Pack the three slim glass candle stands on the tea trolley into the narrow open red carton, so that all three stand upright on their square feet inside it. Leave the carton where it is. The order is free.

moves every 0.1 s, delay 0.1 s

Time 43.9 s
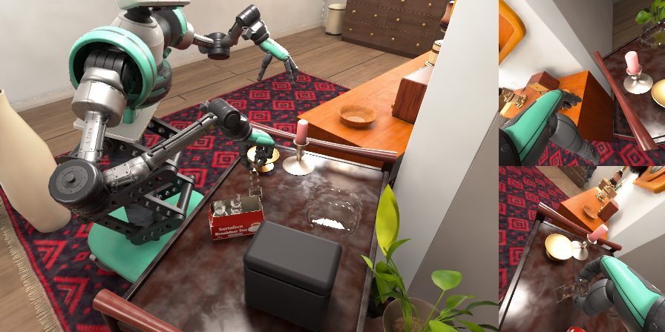C537 R505640432500600500576500565020t514526624i524561625m506560625r490540563l479540556e418612374 L525615524500600500402500522096t515512623i521394624m504394625r487393622l472396602e470611597

Ri498491497r500500497l500501498
R500499500r500500497l500500498
Rt502516496i498490497l500500498
Rr500501498l500501498
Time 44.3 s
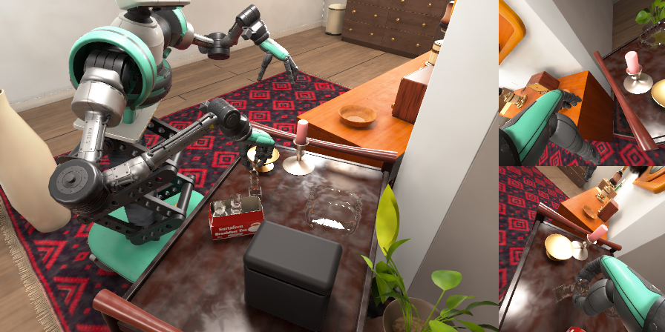C537 R505639432500600500576500565019t514526624i524561625m506560625r490540559l479540554e418612374 L525615524500600500402500522096t515512623i521394624m504394625r487393622l472396602e470611597

hold
hold
R499497501t503516496r499501499l500501499
R499492501
R499482500
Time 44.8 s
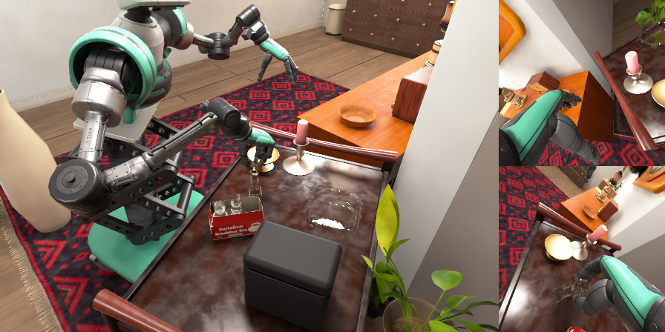C537 R505639432500600500576500565019t514526624i524561625m506560625r490541557l478542552e418612374 L526615524500600500402500522096t515512623i521394624m504394625r487393622l472396602e470611597

R500473499500499500500r500501499
R500463496500497500500
R499458491500494501500
R498457482500493501500
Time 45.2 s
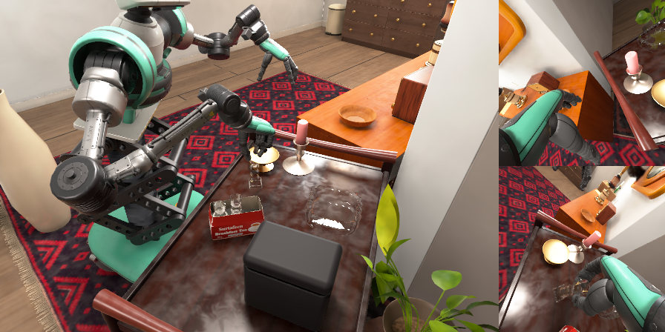C537 R505629432500600500575500566019t515526624i524561625m506560624r490542556l478542551e421609372 L525615524500600500402500522096t515512623i521394624m504394625r487393622l472396602e470611597

R497459474500493500500
R496466465500493500500
R496474458500492501500
R496482454500493501500
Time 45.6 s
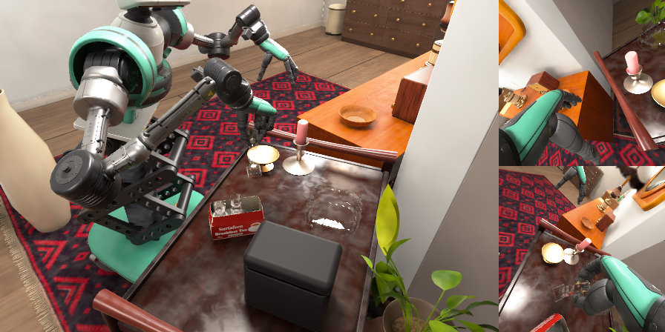C537 R504612423501600500568499573019t515527624i524561625m506560624r490542556l478542551e423605371 L525615524500600500402500522096t515512623i521394624m504394625r487393622l472396602e470611597

R496487456500494501500
R496493463499495501500
R497498472499496501500
R498503483499497500500
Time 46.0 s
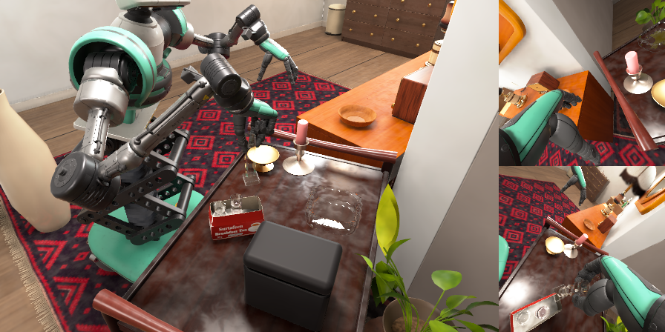C537 R502606406500600501561499579019t515527624i524561625m506559624r490542556l478542551e423606371 L525615524500600500402500522096t515512623i521394624m504394625r487393622l472396602e470611597

R499506492500498500500i497489497r500501499
R500506497
R500503499
hold
